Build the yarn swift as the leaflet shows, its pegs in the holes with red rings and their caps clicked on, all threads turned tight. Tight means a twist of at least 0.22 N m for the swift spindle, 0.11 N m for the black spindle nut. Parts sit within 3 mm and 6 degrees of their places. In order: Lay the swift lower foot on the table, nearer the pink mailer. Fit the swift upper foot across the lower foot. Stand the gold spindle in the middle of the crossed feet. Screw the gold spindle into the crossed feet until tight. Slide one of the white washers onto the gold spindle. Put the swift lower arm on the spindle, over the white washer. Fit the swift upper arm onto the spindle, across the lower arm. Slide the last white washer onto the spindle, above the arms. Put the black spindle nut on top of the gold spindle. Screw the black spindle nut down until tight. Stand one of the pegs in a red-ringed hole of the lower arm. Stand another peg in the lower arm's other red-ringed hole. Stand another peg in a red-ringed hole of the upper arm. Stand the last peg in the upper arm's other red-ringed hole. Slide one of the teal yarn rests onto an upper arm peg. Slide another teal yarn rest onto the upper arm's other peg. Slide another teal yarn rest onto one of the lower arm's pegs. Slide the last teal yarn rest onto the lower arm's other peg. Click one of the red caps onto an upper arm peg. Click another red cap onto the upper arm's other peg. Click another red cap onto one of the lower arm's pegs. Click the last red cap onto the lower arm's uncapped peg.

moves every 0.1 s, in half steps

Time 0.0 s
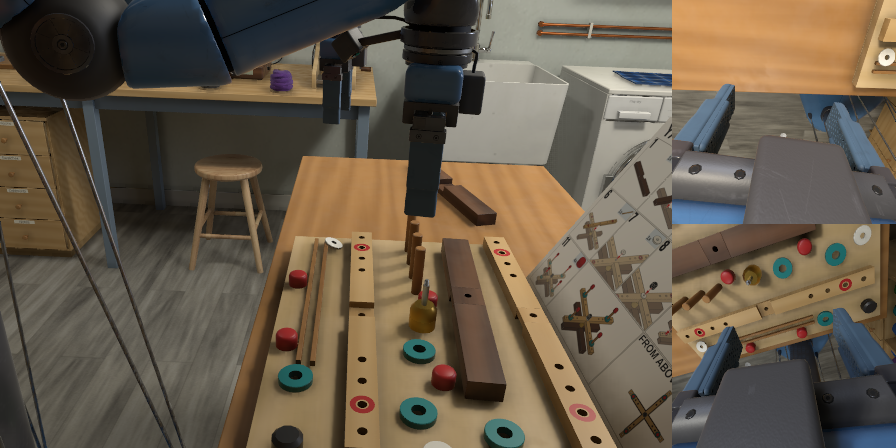C525 R526553385500600500480500402094e451514365 L506561497500600500480500402094e437527464

hold
R500508486500512500500 L518500497
R499522461500528500500 L546502492
R502538434500548500500 L578504486
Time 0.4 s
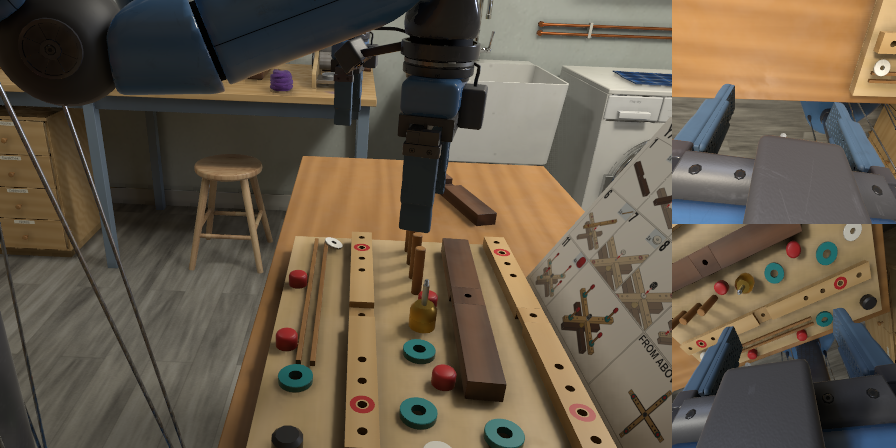C525 R526556379500600500465500406094e450514363 L512561496500600500480500402094e441526465

R505550410500564500468 L605506479
R504556399500572500500 L620508475
R502556400500572500500 L623508473
R501546418500560500500 L616506473
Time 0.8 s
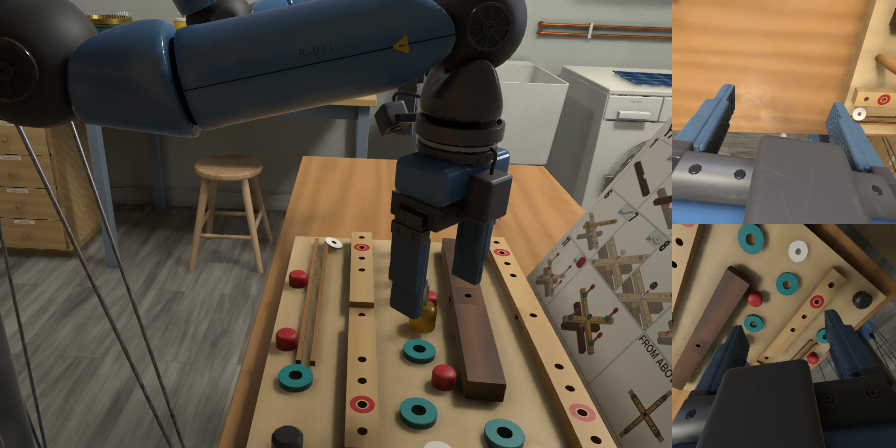C525 R527568357499600501422500437071e447517355 L539563491499600500480500402094e461520469

R501532443499544498500 L605504474
R498518467499526498500 L575502478
L540502481
R499498498 L496502478
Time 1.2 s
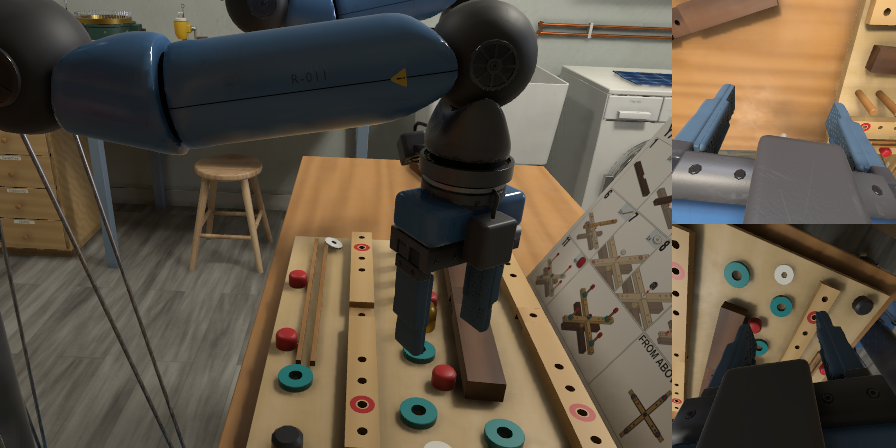C525 R527572351500600500413500451062e447517352 L553564486499600500480500402094e475512469

L453502472
L417502466
L392502462
L380504463
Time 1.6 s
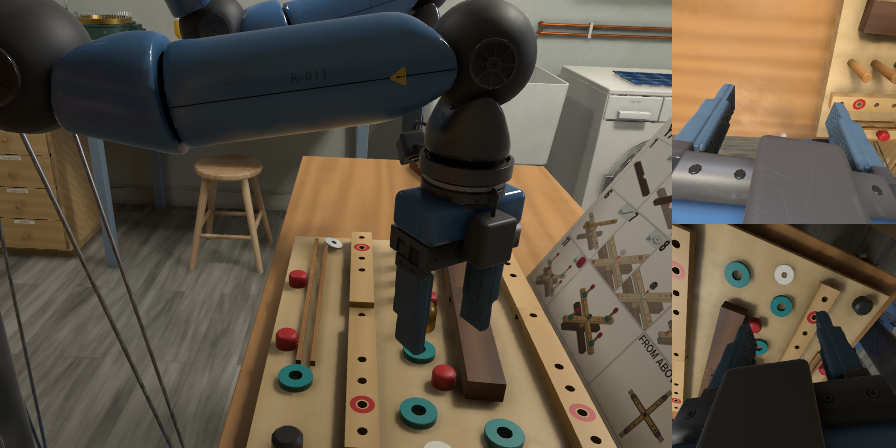C525 R527572351500600500413500451062e447517352 L533565478500600500480500402094e459521465

L377504463
L378504464
L377504465
L377504465
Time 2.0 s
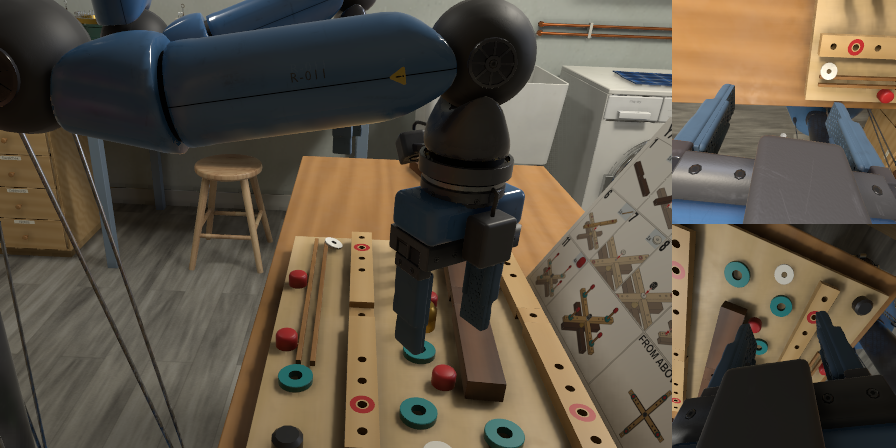C525 R527572351500600500413500451062e447517352 L510565470501600500480500402094e433527459

L377502465
L377502465
L377504465
L378504467
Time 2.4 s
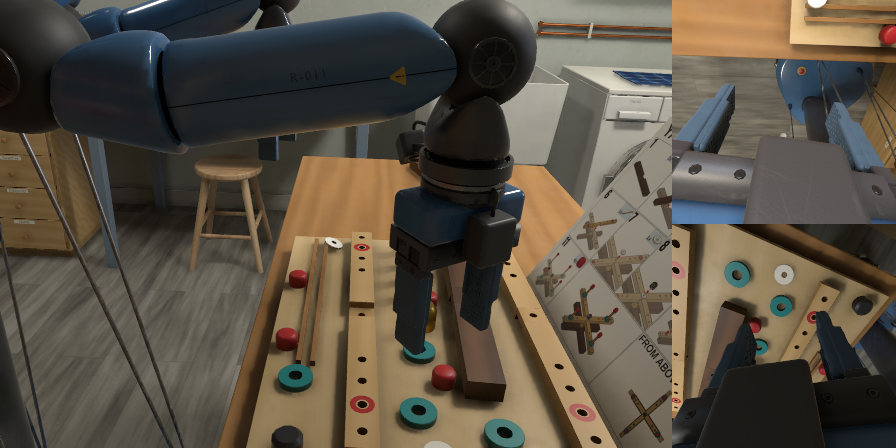C525 R527572351500600500413500451062e447517352 L479566461500600500480500402094e404525457

L380502466
L382502466
L386504468
L404502473
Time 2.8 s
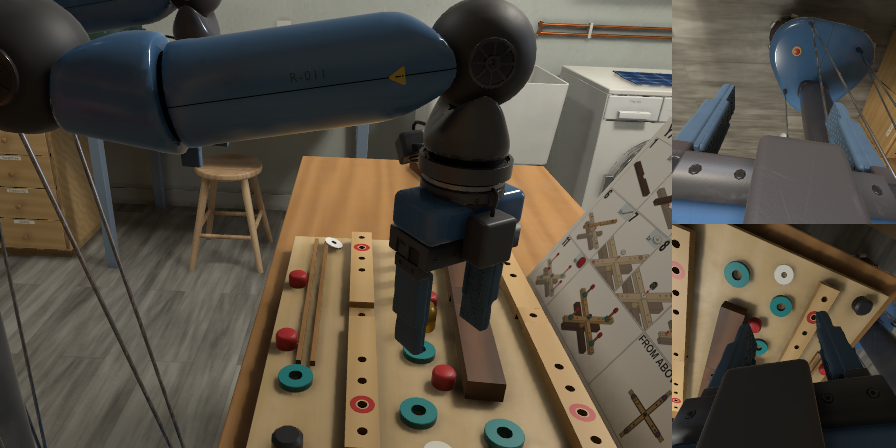C525 R527572351500600500413500451062e447517352 L453566454500600501480501402094e377513465

L430502481
L460502489
L487500495
hold
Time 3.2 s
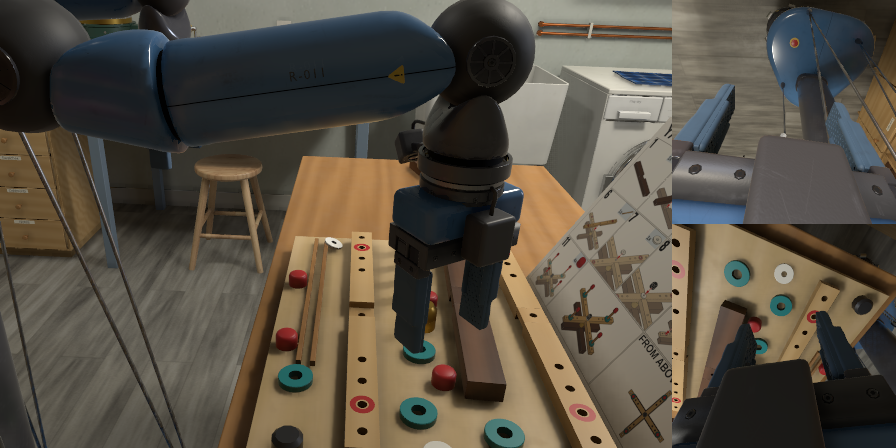C525 R527572352500600500413500451062e447517352 L446567452500600500480500402094e370506477

hold
hold
hold
hold
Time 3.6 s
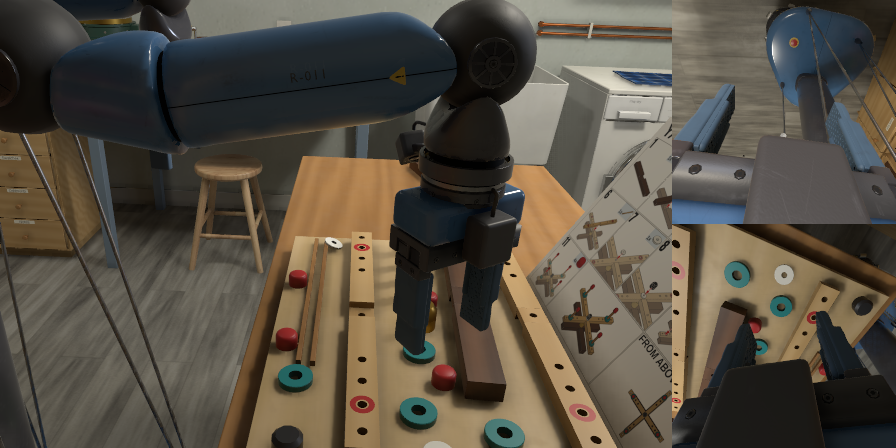C525 R527572351500600500413500451062e447517352 L446566451500600500480500402094e370506477

hold
L500500500
R500498500
hold
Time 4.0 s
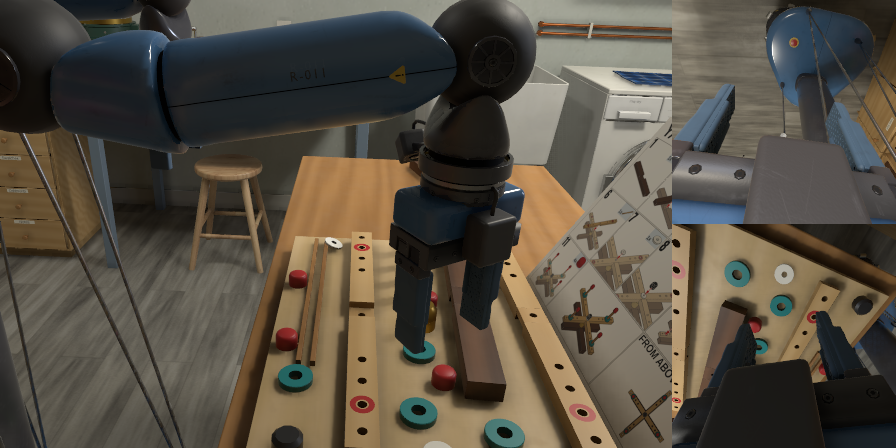C525 R527572351500600500413500451062e447517352 L446567452500600500480500402094e370506477

hold
B500501501
B502506505
B504514513
B507525522
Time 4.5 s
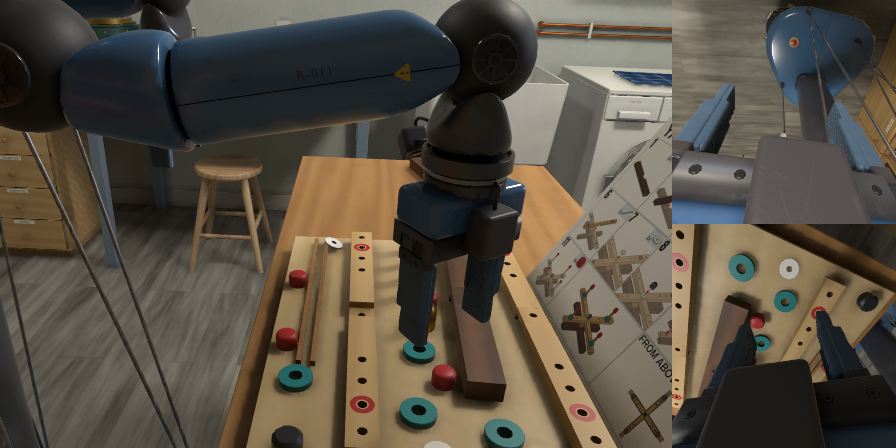C525 R529571355500600501414501449062e449517356 L446566454500600501482501402094e370506479

B509534531
B511543538
B512550545
B513555550
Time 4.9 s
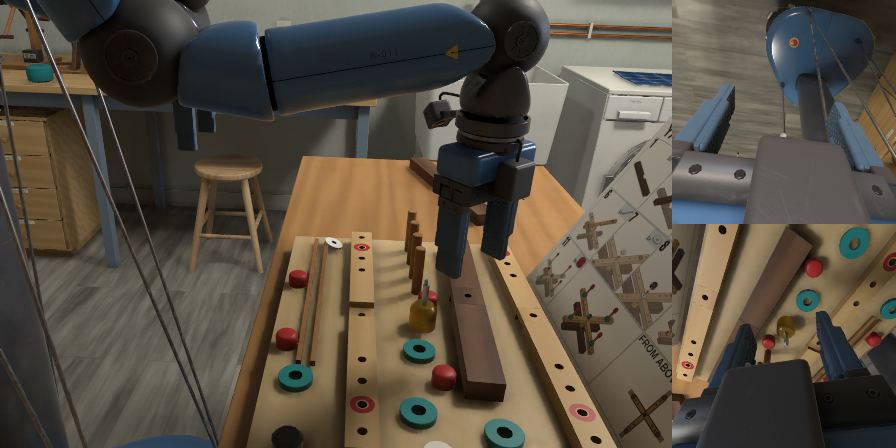C525 R542572389500600501420500440062e463517380 L449567477500600500493500400094e370506493

B514559554
B515562556
B515564558
B515564559
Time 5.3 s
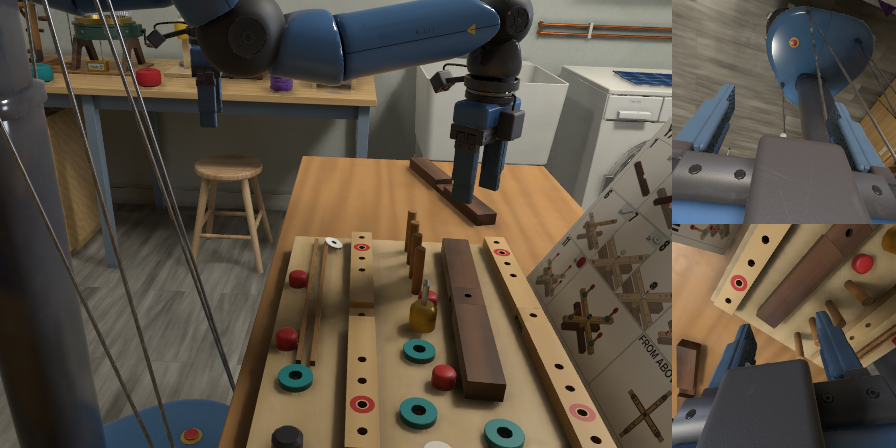C525 R555572441500600500432500427062e478517418 L447567512500600500511500401094e367506514

B514562557
B514559554
B513555550
R497498495 B512549545
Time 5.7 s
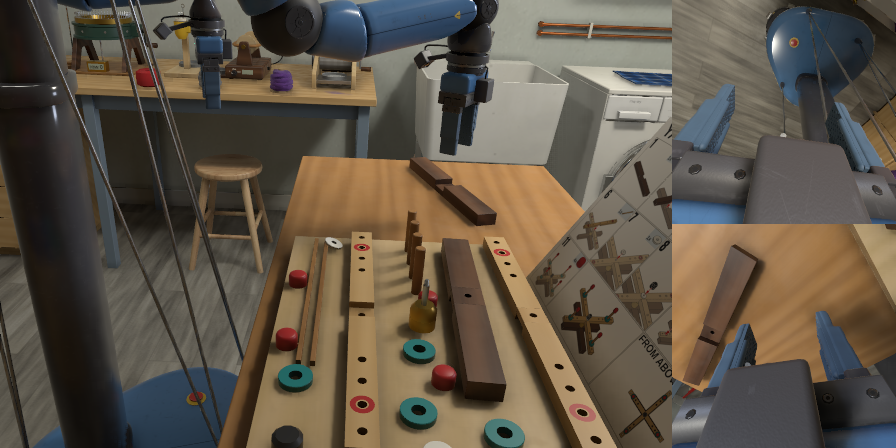C525 R558572494500600500446500416062e487517457 L440567546500600500527500404094e361506533

B510541538
B509533531
B507524522
B504515514
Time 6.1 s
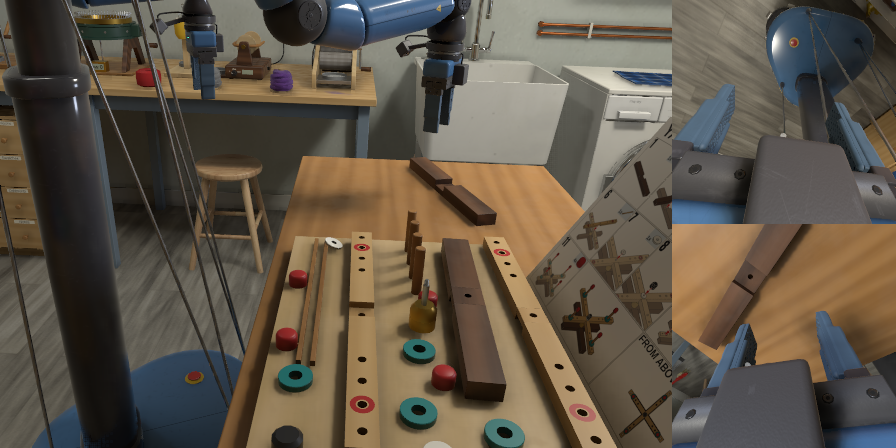C525 R555572524500600500454500411062e488517481 L433567564500600500537500407094e356506543

B502506506
hold
hold
hold
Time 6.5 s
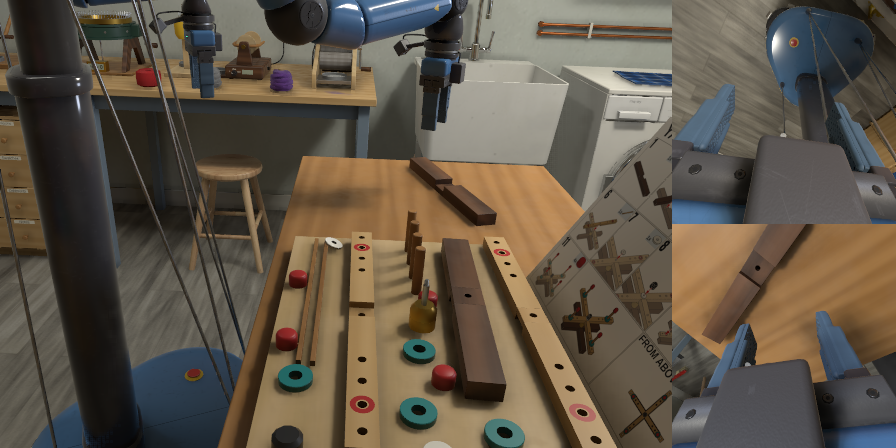C525 R555572526500600500455500411062e488517483 L432567565500600500538500407094e355506544

hold
hold
B500500500
R500508500e500510500 L500510500e500510500
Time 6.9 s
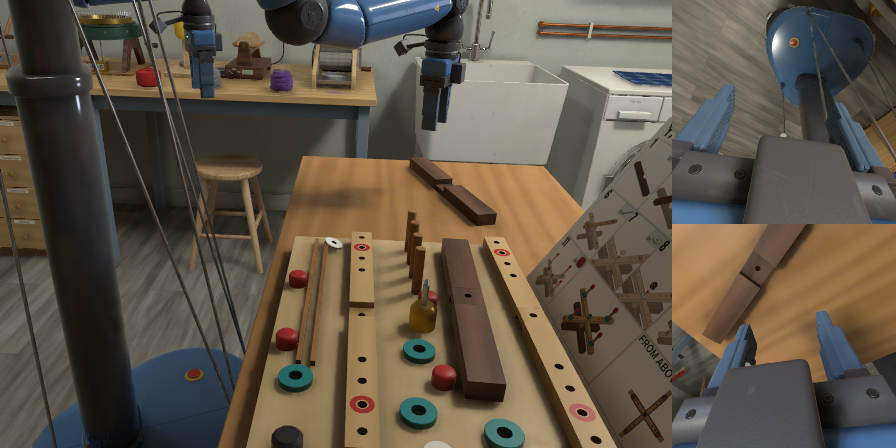C525 R555572527500600500455500411062e488517483 L432567565500600500538500407094e355506544

R500522497e500522500 L500520497e500522500
R499526496e500528500 L500524497e500528500
R500518500e500520500 L500518500e500520500
hold
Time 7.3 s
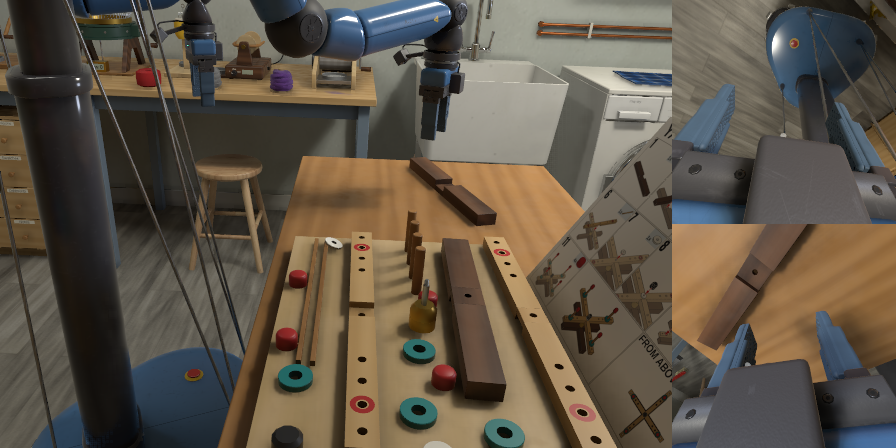C525 R555576526500600500455500411062e488522483 L432571565500600500538500407094e355511544

hold
hold
R499500498 L499500498
hold
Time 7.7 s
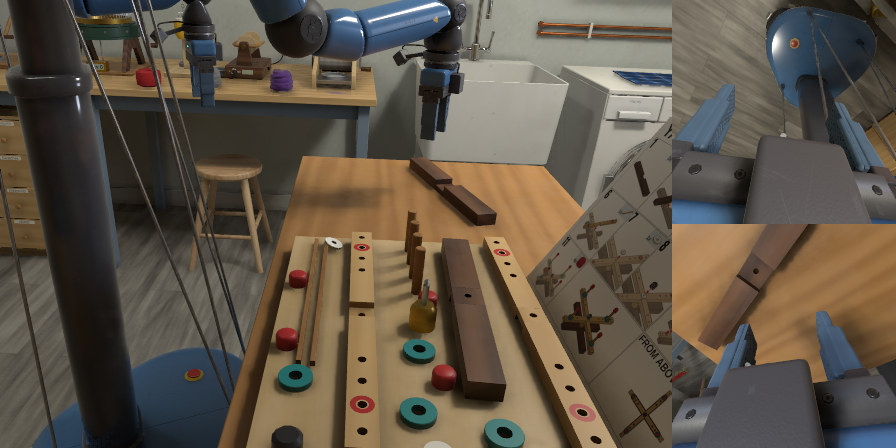C525 R555576527500600500455500411062e488522483 L432571565500600500538500407094e355511544

R507506490500508500500
R521520470500524500500
R535534450500544500500
R549548431500562500500
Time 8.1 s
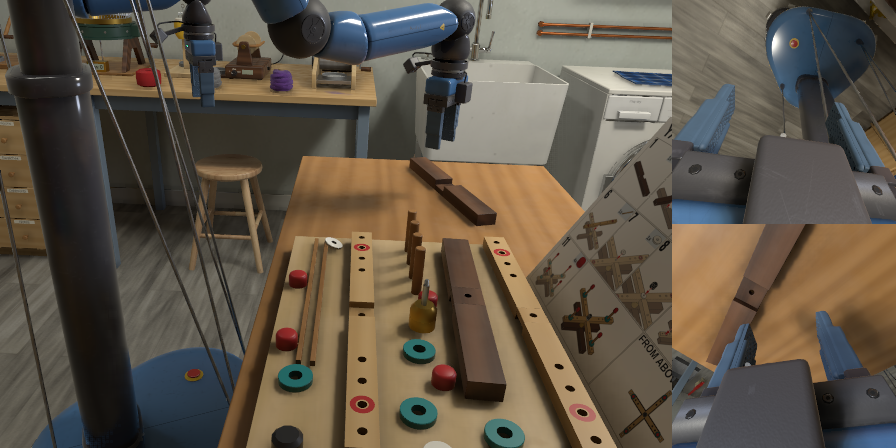C525 R559581520500600500439500421062e490521481 L432571565500600500538500407094e355511544

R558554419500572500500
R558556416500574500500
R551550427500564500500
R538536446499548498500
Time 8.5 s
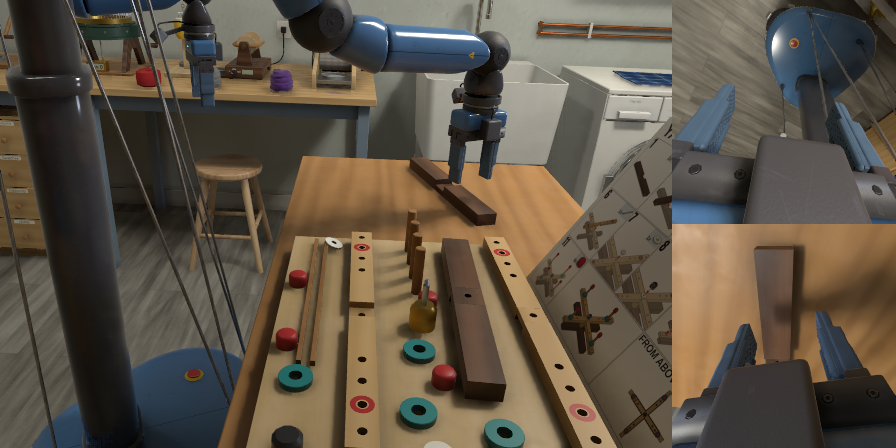C525 R572593503499600500407499463062e499518476 L432571565500600500538500407094e355511544

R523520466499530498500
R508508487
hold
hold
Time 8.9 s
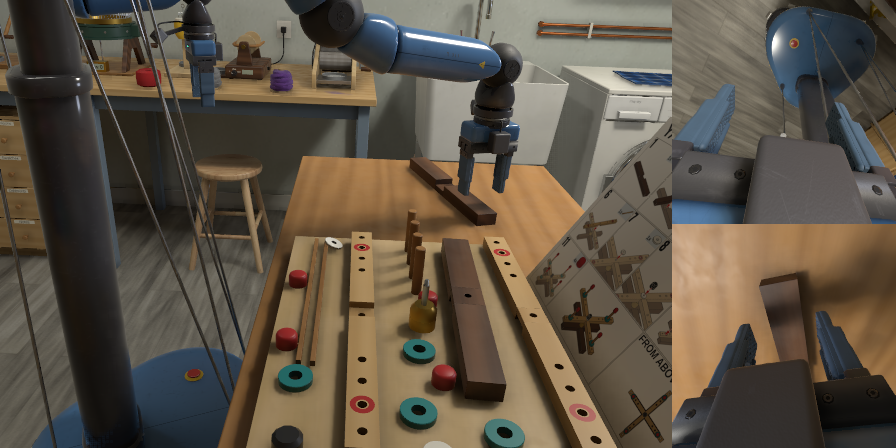C525 R575596499500600500403500475062e501516475 L432571565500600500538500407094e355511544

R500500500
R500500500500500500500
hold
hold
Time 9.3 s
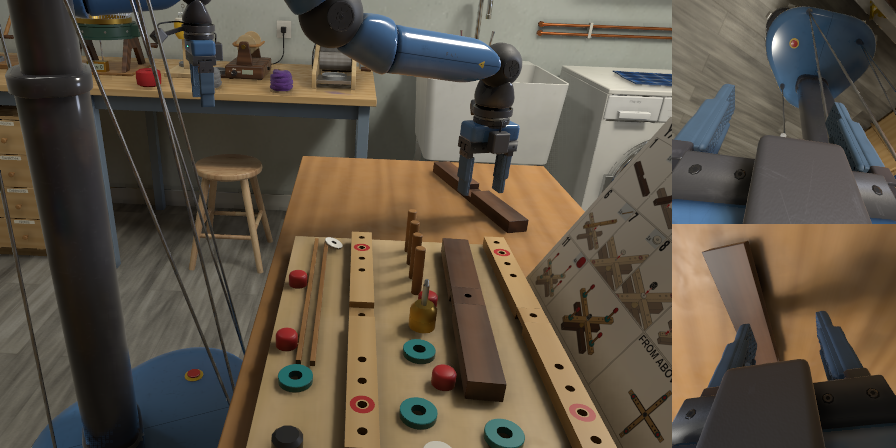C525 R575596499500600500403500475062e501516475 L432571565500600500538500407094e355511544

R509482516
R517460534
R526442550500502500500
R528436556
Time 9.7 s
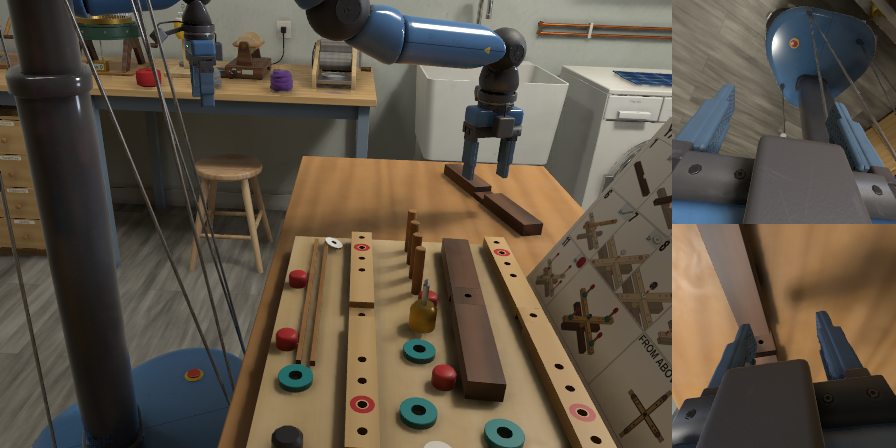C525 R578588506500600500403500476062e505513479 L432571565500600500538500407094e355511544

R525444549
R518462532
R509480516
hold
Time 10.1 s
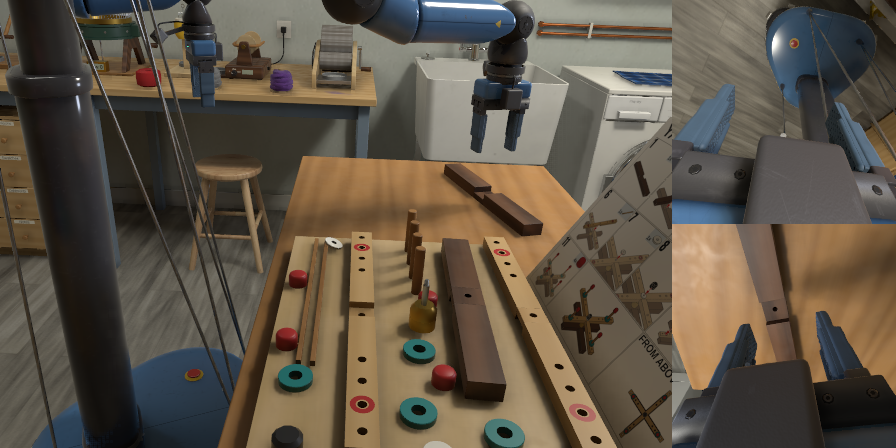C525 R582579514500600500403500476062e509508483 L432571565500600500538500407094e355511544

hold
hold
hold
hold
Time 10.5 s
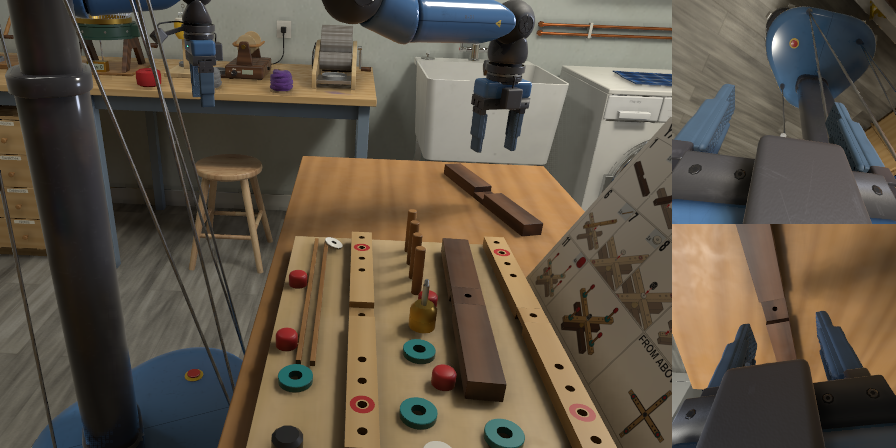C525 R582579513500600500403500476062e509508483 L432571565500600500538500407094e355511544

hold
R500500500
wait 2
R500500500 L500500500
R500510500e500512500 L500510500e500510500
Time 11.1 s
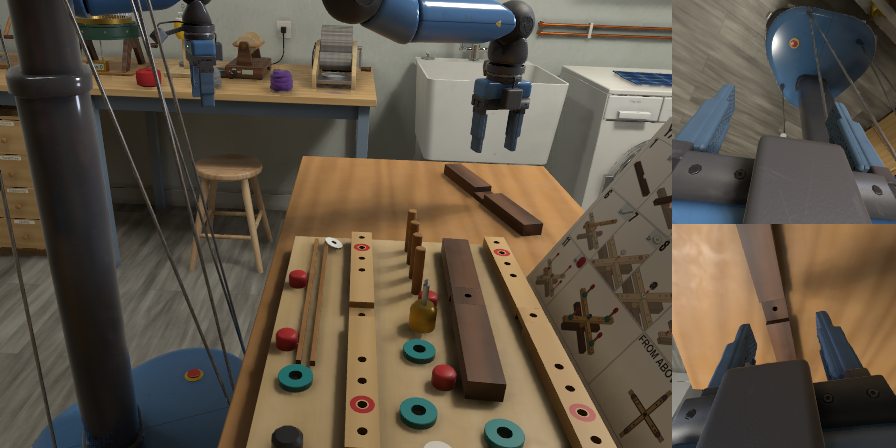C525 R582579513500600500403500476062e509508483 L432571565500600500538500407094e355511544

R500526500e499528498 L500526500e500528500
R500540500e500540500 L500540500e500540500
R501548502e500542500 L500548500e500542500
R501550502e500542500 L500550500e500542500
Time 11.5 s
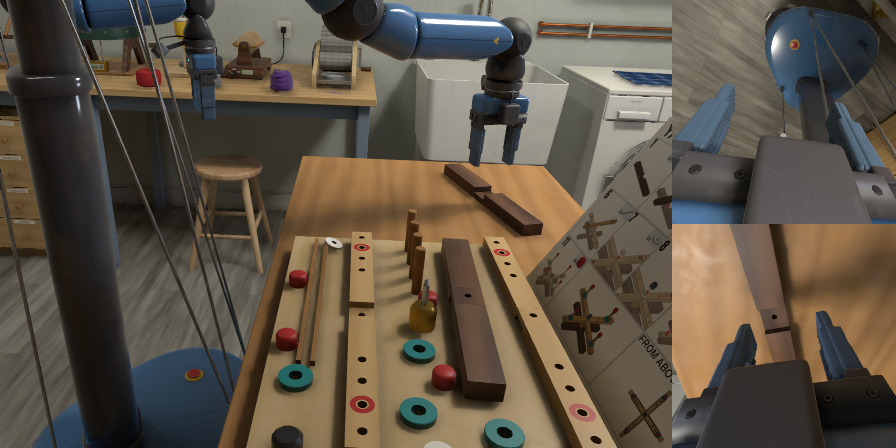C525 R582588514500600500403500476062e510516483 L432580565500600500538500407094e355519544

R500546500e500542500 L500546500e500542500
R500536500e497544500 L500536500e500542500
R500520500e496538498 L500520500e500534500
Re496518498 Le500514500
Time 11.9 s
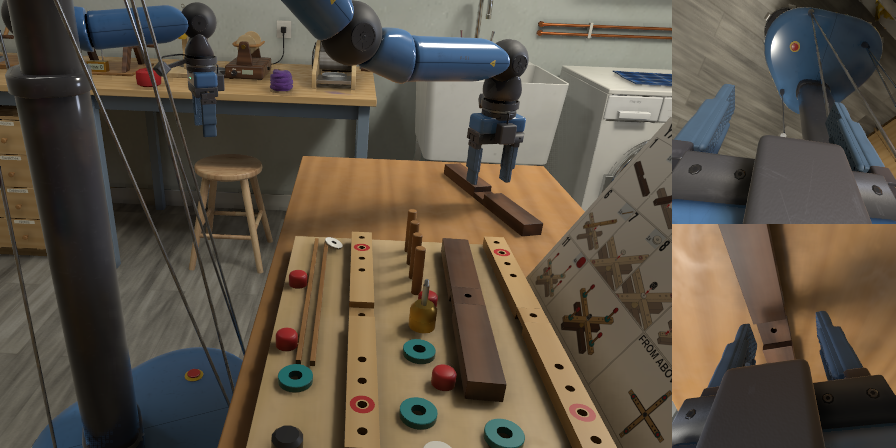C525 R582596514500600500403500476062e509525483 L432588565500600500538500407094e355528544

hold
hold
hold
L500500500
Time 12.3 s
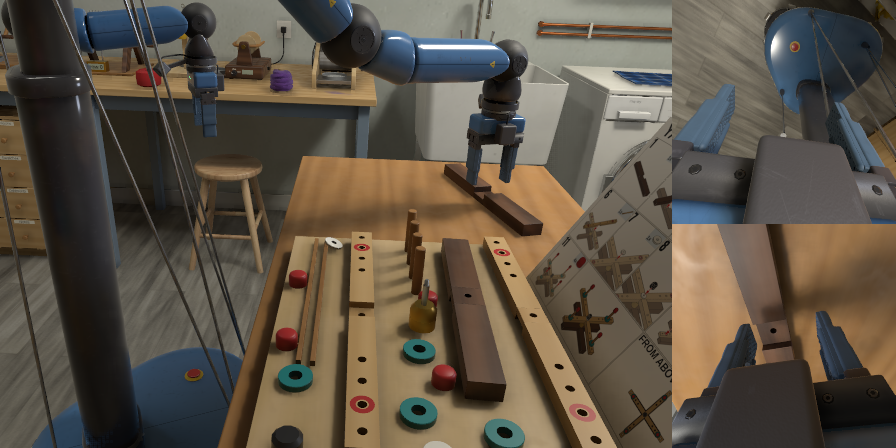C525 R582596514500600500403500476062e509525483 L432588565500600500538500407094e355528544

R507492495
R517480490
R525476487
R522478486
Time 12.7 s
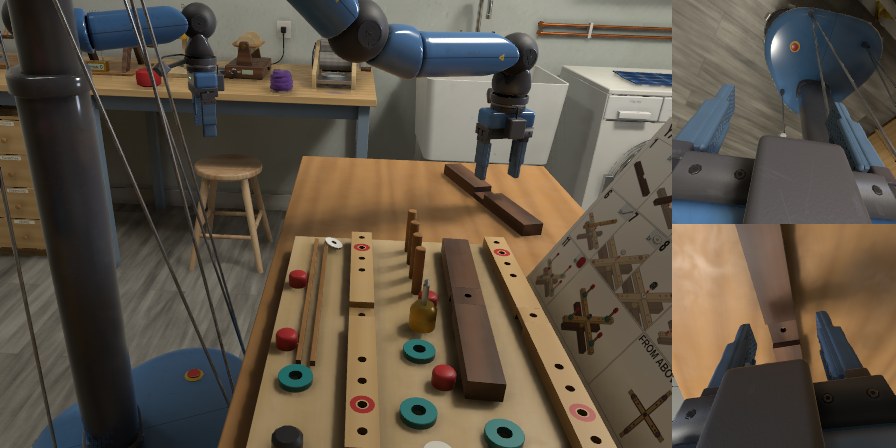C525 R586592511500600500403500476062e512523483 L432588565500600500538500407094e355528544

R517482490
hold
hold
hold
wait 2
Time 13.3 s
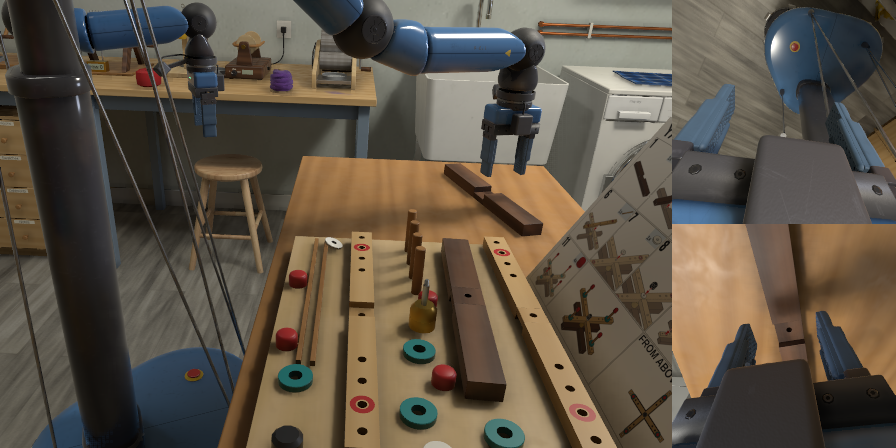C525 R588590511500600500403500476062e514521483 L432588565500600500538500407094e355528544

R500510500e497512500 L500510500e500508500
R500522500e497524500 L500522500e500522500
R500528500e497532500 L500528500e500528500
R500520500e497524500 L500520500e500522500
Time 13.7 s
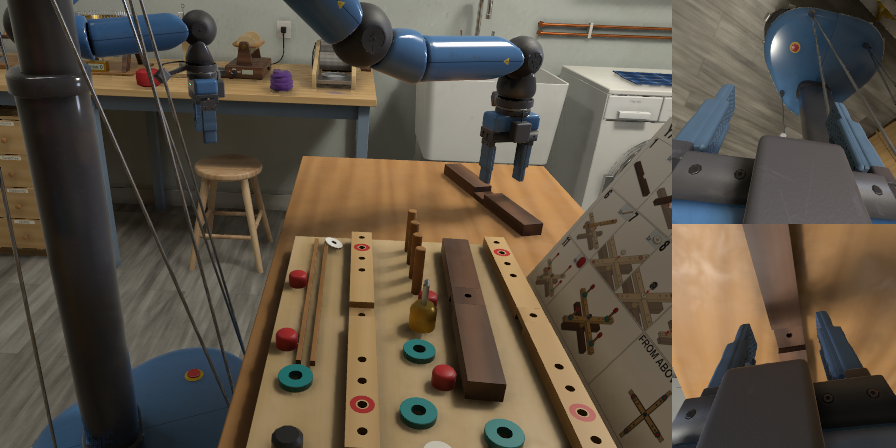C525 R588594511500600500403500476062e514525483 L432591565500600500538500407094e355532544

Re497510500 Le500508500
hold
hold
R500500500
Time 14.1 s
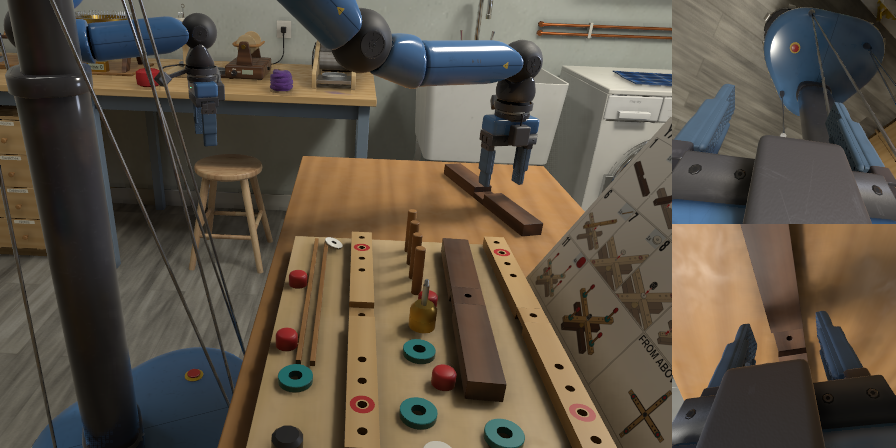C525 R588595511500600500403500476062e514527483 L432593565500600500538500407094e355533544

hold
R500506500
R500524500500500497500
R500540500
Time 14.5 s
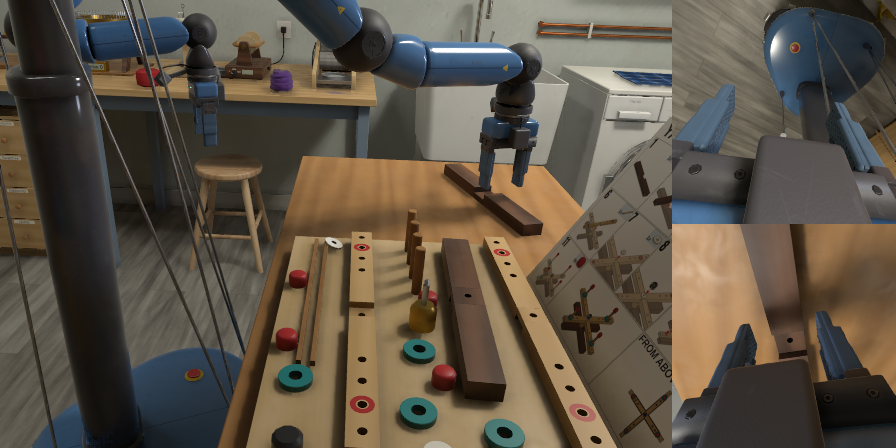C525 R588597511500600500403500476062e514526483 L432593565500600500538500407094e355533544

R500546500
R503542500
R500532500
R500520500
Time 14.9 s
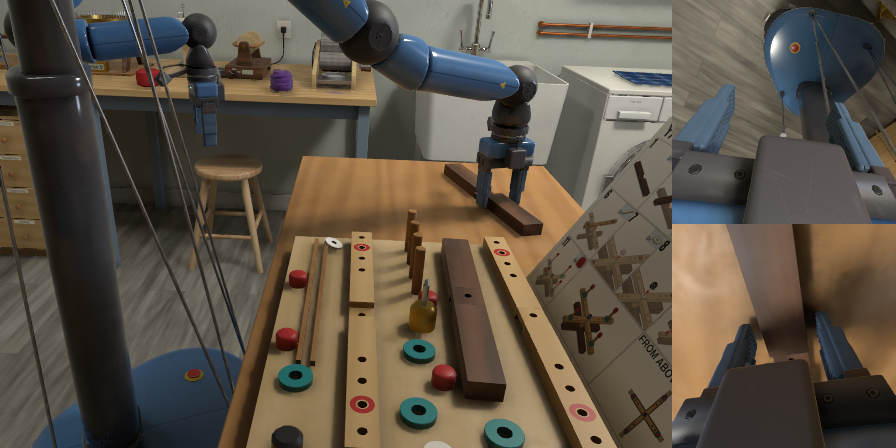C525 R588607511501600500403501476062e516523484 L432593565500600500538500407094e355533544

hold
hold
R500498500500500500460
R500500500500500500460
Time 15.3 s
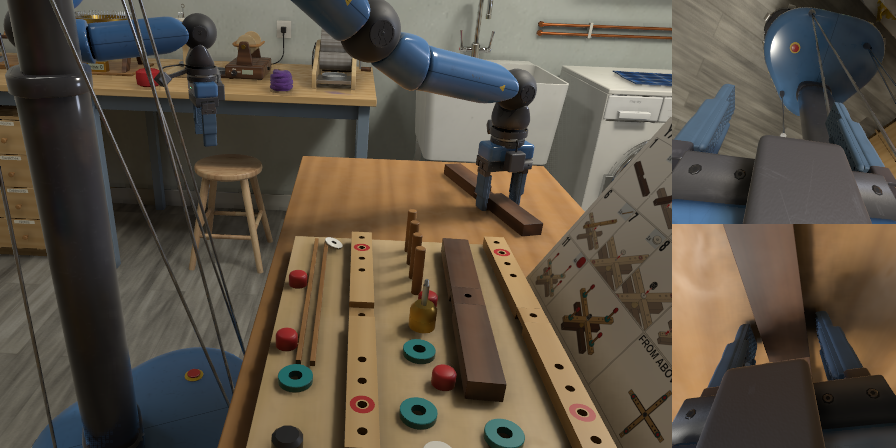C525 R588608511501600500403501476062e517522484 L432593565500600500538500407094e355533544

R500500500500500500460
hold
R500500500500500500460
R500500500500500500490
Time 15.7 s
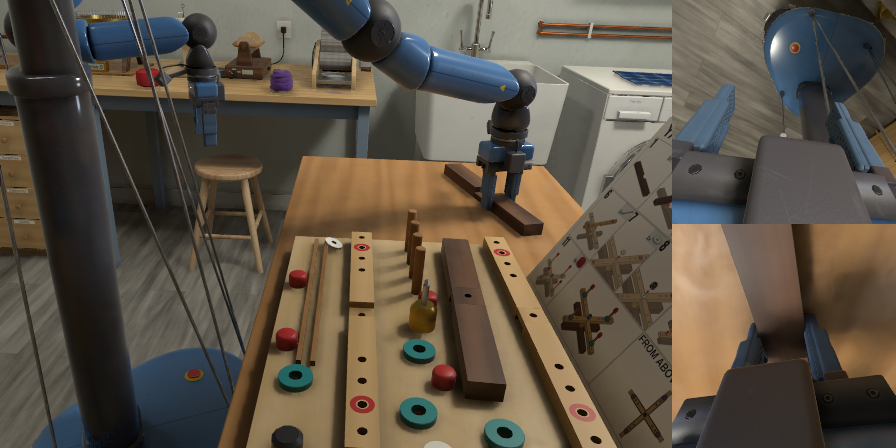C525 R588608511501600500403501476039e517522484 L432593565500600500538500407094e355533544

R500500500500500500490
R500500500500500500490
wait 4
R500496500 L500498500
R500488500e500486500 L500488500e500486500
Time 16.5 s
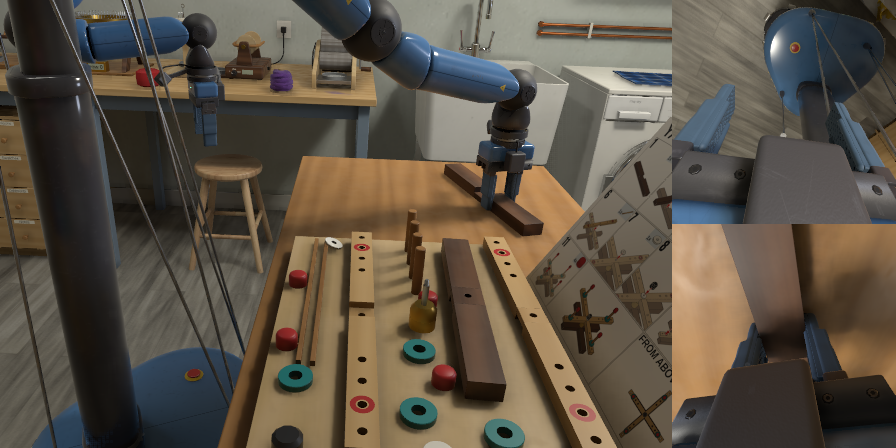C525 R588608511501600500403501476039e517522484 L432593565500600500538500407094e355533544

R500472500e503466500 L500472500e500470500
R500456500e500458500 L500460500e500460500
R500446500e495466496 L499450498e500458500
R497444500e493468497 L497448500e500460500
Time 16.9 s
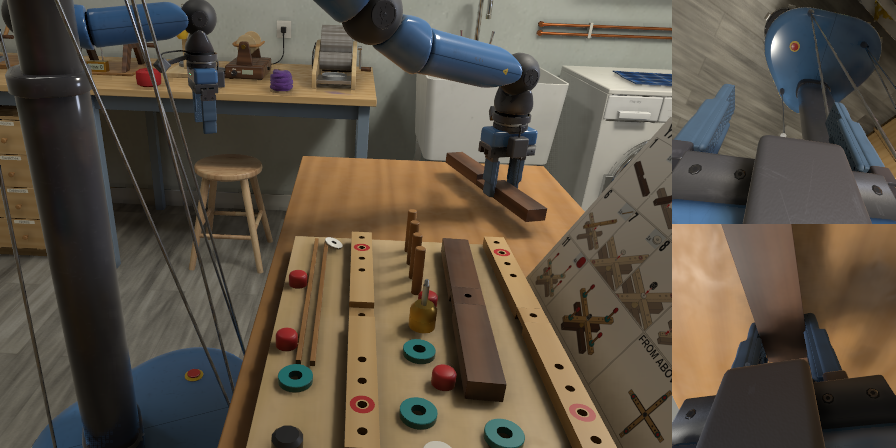C525 R588599511501600500403501476039e517515484 L432584565500600500538500407094e355525544

R497454500e499462498 L498456501e500460500
R500460500e502458499 L500460500e500460500
R500460500e502460499 L500460500e500460500
R500460500e500460500 L500460500e500460500
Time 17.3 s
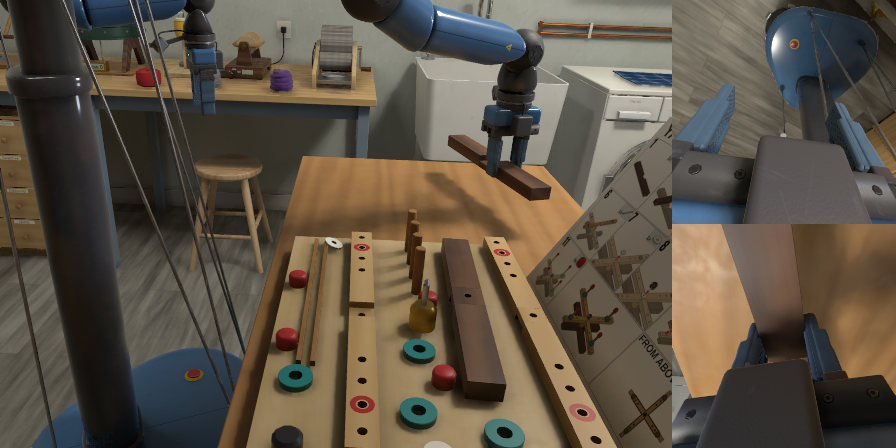C525 R588590511501600500403501476039e516506484 L432575565500600500538500407094e355516544

R498458501e500460500 L500460500e500460500
R498464501e503456500 L500468500e500460500
R499478498e508458501 L500480500e500468500
R500492500
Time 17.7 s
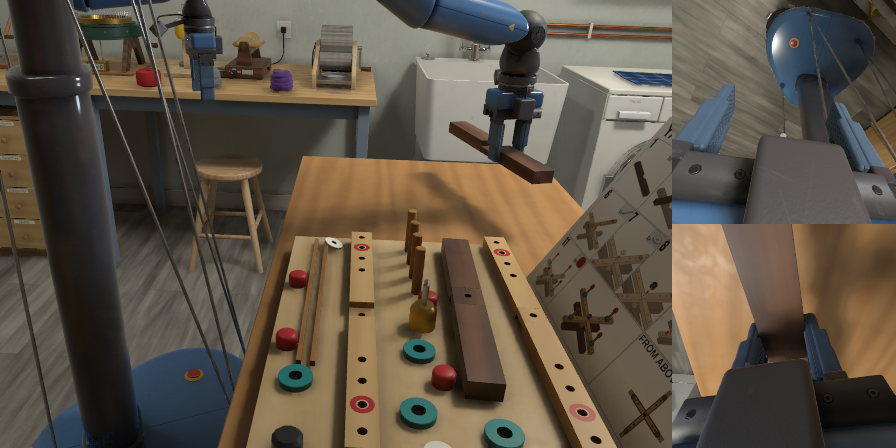C525 R588583511501600500403501476039e517497484 L432568565500600500538500407094e355508544

hold
L500500500
hold
hold
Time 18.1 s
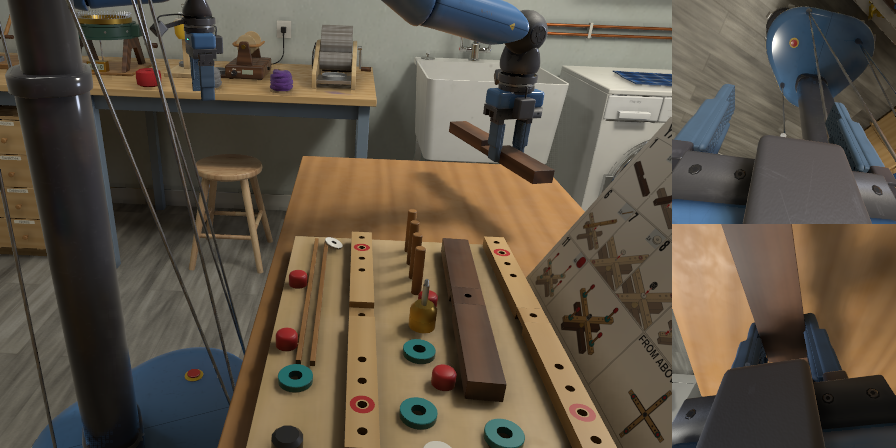C525 R588583511501600500403501476039e517496484 L432568565500600500538500407094e355508544

R476508487501494502500
R451522476501486502500
R424538463500478500500
R410544456502472499500
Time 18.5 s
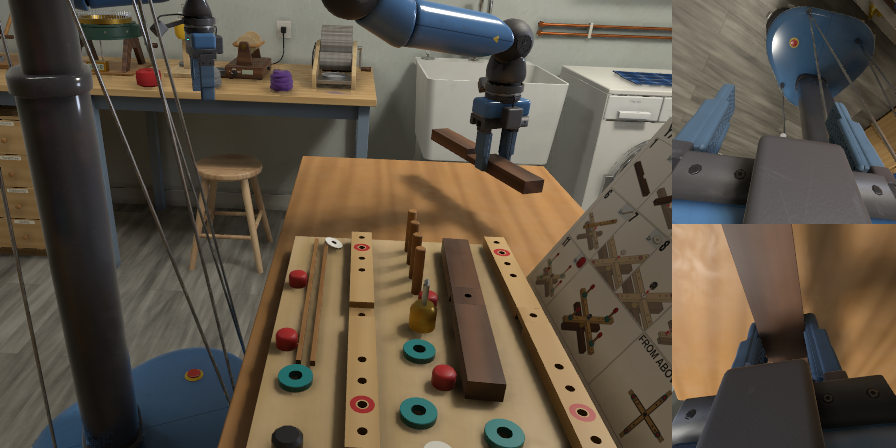C525 R581586507500600500405500469039e505509479 L432568565500600500538500407094e355508544

R401548451500470500500
R402546452500468500500
R402548452500468500500
R406548454500472500500
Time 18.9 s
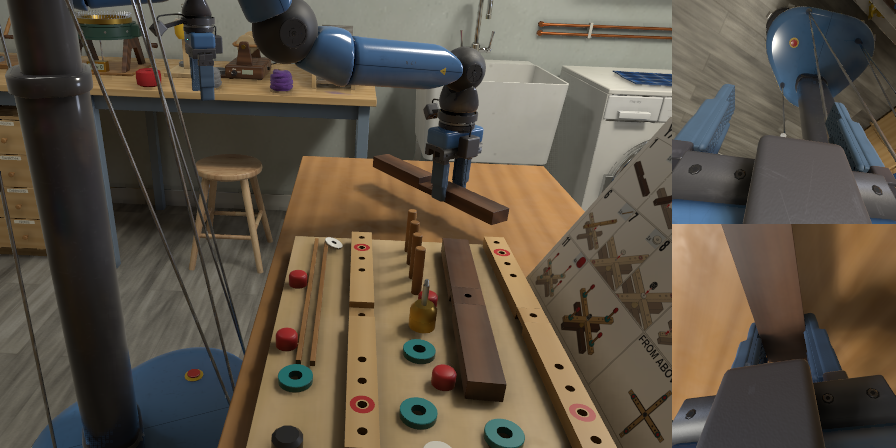C525 R556599495501600501417501444039e482523469 L432568565500600500538500407094e355508544

R423540462501476502500
R443532472501482502500
R470524485498490501500
R489520495
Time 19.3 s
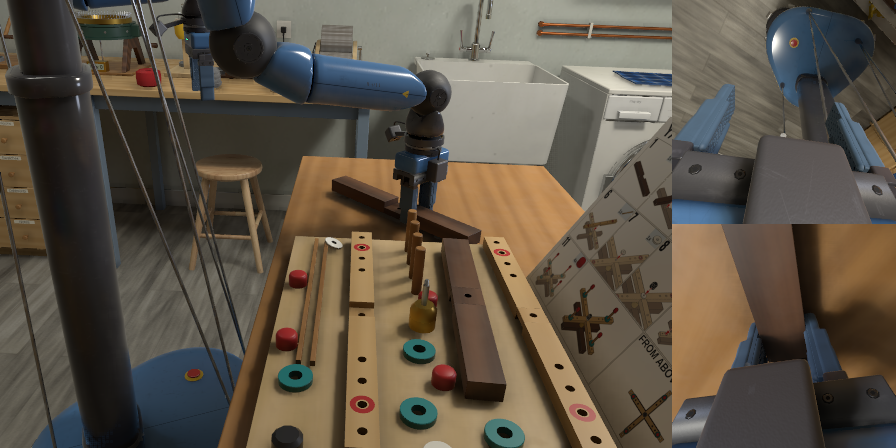C525 R543607488500600500426500433039e470527465 L432568565500600500538500407094e355508544

R498510501
hold
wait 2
R500500500500500500517
hold
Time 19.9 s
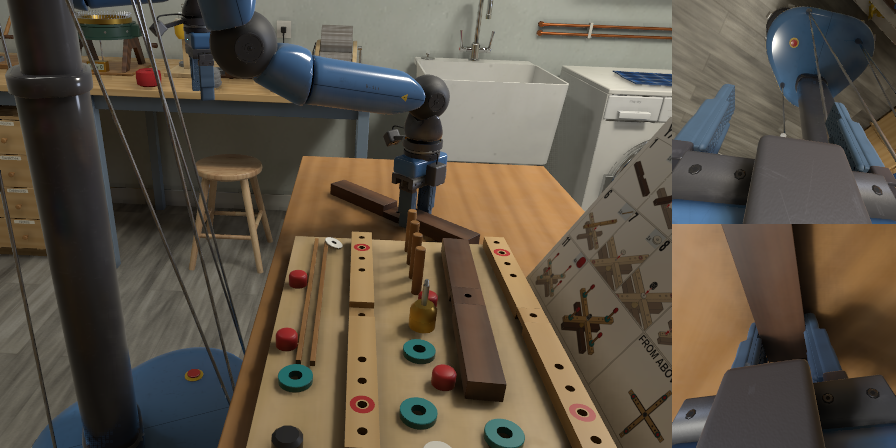C525 R543608488500600500426500433039e470527465 L432568565500600500538500407094e355508544

hold
hold
hold
hold
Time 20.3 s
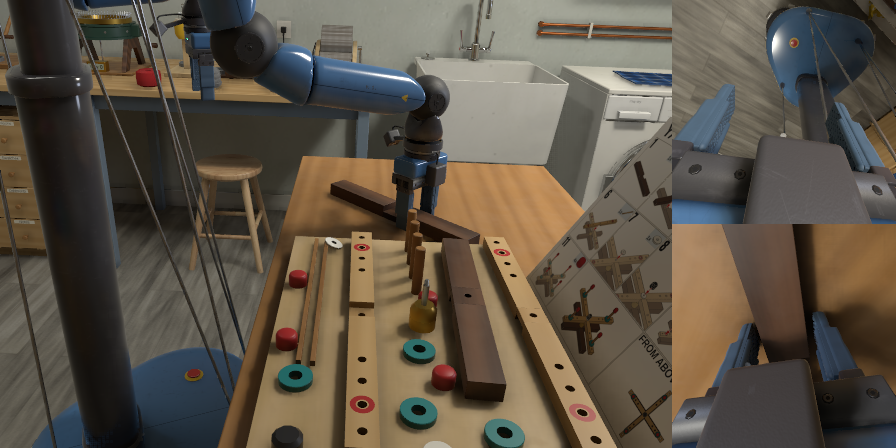C525 R543608488500600500426500433056e470527465 L432568565500600500538500407094e355508544

hold
hold
R500474497
R501450492500502500500
R501442470500508500500
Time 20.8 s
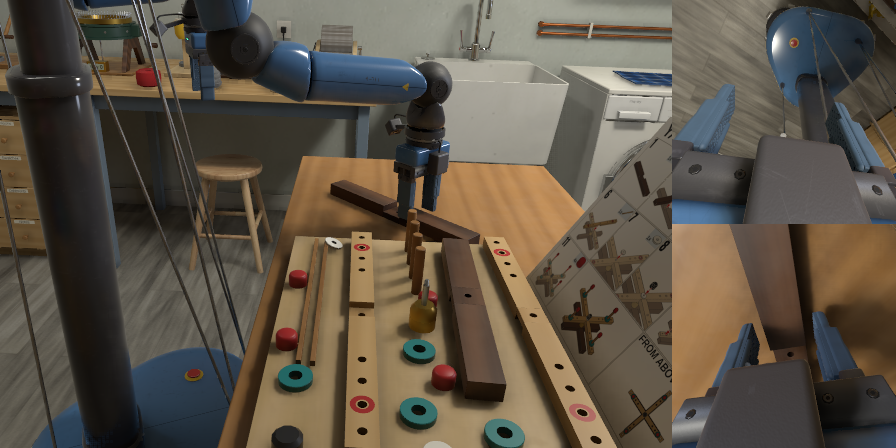C525 R543603487500600500425500433056e468527464 L432568565500600500538500407094e355508544

R499444447501514502496
R501466426500520500500
R501490413500524500500
R502504424500520500500
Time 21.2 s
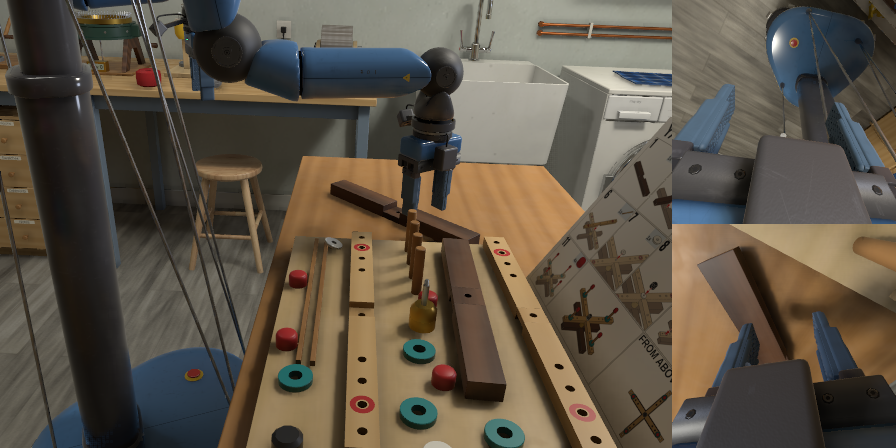C525 R544595470500600501415501447054e465528461 L432568565500600500538500407094e355508544

R503506449498514501500
R503506476
R501502494
hold
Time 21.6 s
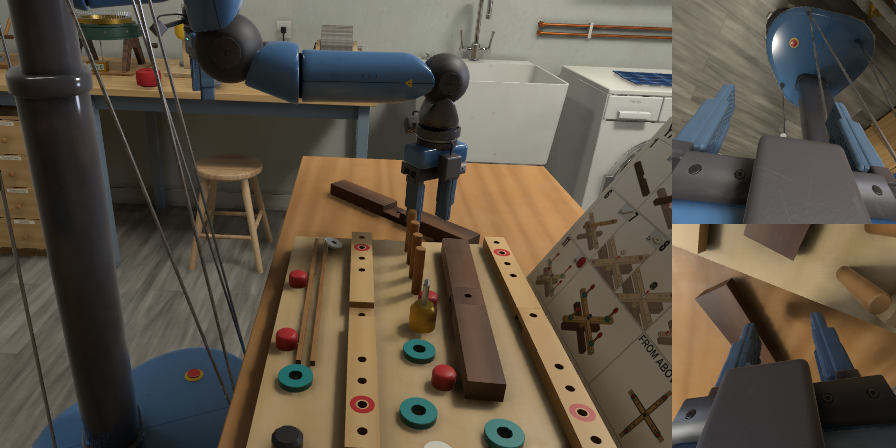C525 R544596465500600501413500450052e465528460 L432568565500600500538500407094e355508544

hold
hold
hold
R505474489499502498500
